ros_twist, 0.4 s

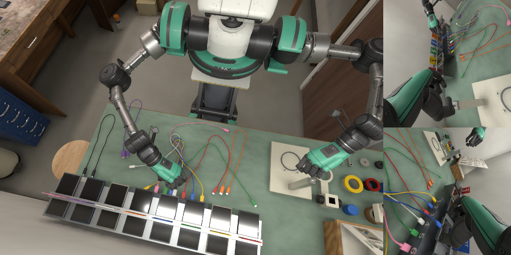R 574 -109 166, 47 2 -88, 0 100 3, 14, tips 18 26 107, 17 68 108, 6 43 74, -10 40 66, -22 39 60. L 442 360 231, 33 16 -93, -42 91 0, 14, tips 17 -27 106, 17 -67 108, 7 -44 74, -10 -40 66, -21 -39 60. Base. Camera 669 -9 909, -41 -9 -91, -20 98 0

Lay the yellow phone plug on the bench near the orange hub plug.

right_twist: {linear: {x: -0.012, y: -0.010, z: 0.004}, angular: {x: 0.00, y: 0.00, z: 0.00}}
right_gripper: {position: 0.020}
right_thumb: {thumb_x: -0.002, thumb_y: -0.013, thumb_z: -0.001}
right_index: {index_x: -0.003, index_y: 0.016, index_z: 0.000}
right_middle: {middle_x: 0.000, middle_y: 0.000, middle_z: 0.000}
right_ring: {ring_x: 0.000, ring_y: 0.000, ring_z: 0.000}
right_little: {little_x: 0.000, little_y: 0.000, little_z: 0.000}
left_twist: {linear: {x: 0.000, y: 0.000, z: 0.000}, angular: {x: 0.00, y: 0.00, z: 0.00}}
left_gripper: {position: 0.014}
left_thumb: {thumb_x: 0.000, thumb_y: 0.000, thumb_z: 0.000}
left_index: {index_x: 0.000, index_y: 0.000, index_z: 0.000}
left_middle: {middle_x: 0.000, middle_y: 0.000, middle_z: 0.000}
left_ring: {ring_x: 0.000, ring_y: 0.000, ring_z: 0.000}
left_little: {little_x: 0.000, little_y: 0.000, little_z: 0.000}
cmd_vel: {linear: {x: 0.000, y: 0.000}, angular: {z: 0.000}}
